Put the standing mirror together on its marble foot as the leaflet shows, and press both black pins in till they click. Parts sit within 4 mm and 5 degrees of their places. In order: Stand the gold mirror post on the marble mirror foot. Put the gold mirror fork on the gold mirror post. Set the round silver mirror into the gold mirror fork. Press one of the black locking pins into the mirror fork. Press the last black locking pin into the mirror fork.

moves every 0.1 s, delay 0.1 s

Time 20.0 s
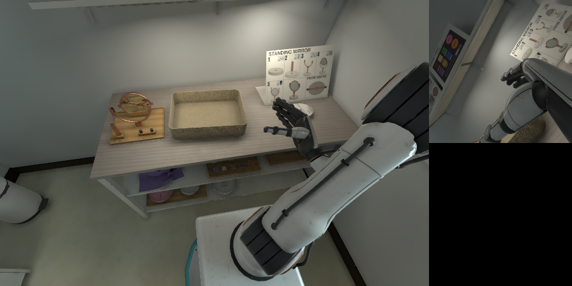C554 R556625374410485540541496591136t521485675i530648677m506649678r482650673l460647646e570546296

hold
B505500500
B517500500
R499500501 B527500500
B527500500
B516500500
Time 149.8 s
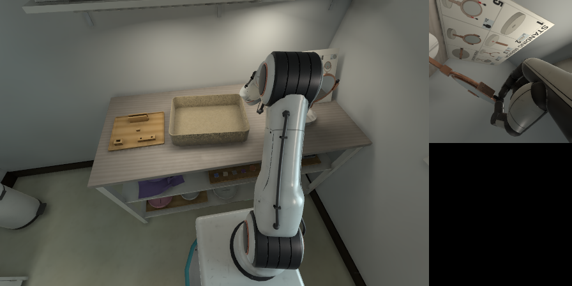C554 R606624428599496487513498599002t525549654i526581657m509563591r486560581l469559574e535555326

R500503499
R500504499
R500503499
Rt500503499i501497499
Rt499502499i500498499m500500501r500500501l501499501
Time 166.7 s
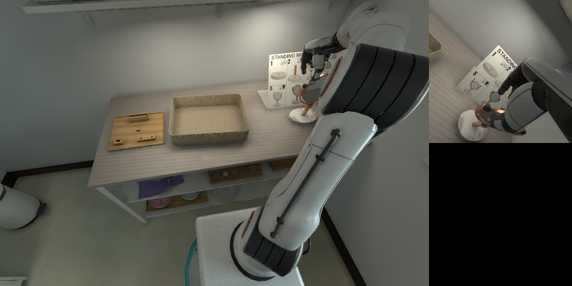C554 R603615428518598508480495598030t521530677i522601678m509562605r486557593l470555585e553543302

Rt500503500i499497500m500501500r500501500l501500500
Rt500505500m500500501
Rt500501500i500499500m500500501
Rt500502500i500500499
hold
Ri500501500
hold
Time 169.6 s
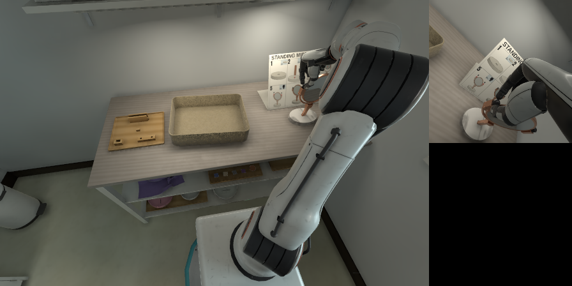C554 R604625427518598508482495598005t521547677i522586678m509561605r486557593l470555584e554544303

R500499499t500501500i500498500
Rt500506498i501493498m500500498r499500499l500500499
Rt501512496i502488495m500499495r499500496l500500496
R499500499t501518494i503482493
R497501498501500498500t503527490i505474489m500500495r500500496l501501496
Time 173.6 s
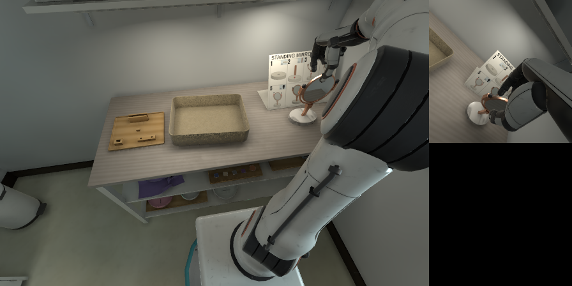C554 R599598405518598509481495598023t521535677i522598678m509561605r486558593l469556584e543535283

Rl501500500
hold
hold
hold
hold
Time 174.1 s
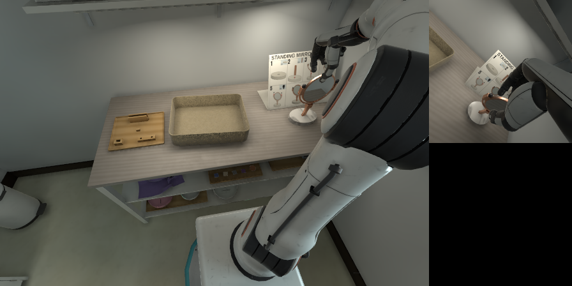C554 R599598405518598508481495598023t521535677i522598678m509561605r486557594l470556584e543535283

hold
hold
hold
hold
hold
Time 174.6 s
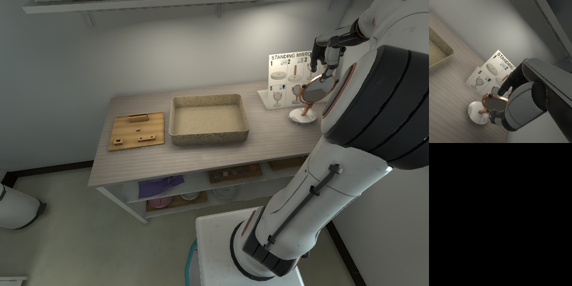C554 R599599405518598508481495598023t521535677i522598678m509561605r486557594l470556584e543535283

done
